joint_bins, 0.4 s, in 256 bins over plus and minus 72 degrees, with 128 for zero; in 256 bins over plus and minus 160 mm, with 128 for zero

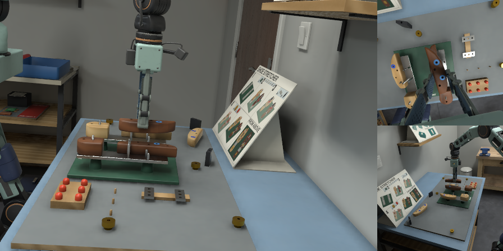R joints 33 50 -4 71 4 60 -44, 533 -351 965, 0 1 -100, 10 -99 -2, 36. Torso joints 413. Base. Camera 541 -1418 1229, 10 96 -25, 99 -7 10

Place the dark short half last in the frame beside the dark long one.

130 134 126 121 130 129 133 45 128 128 128 128
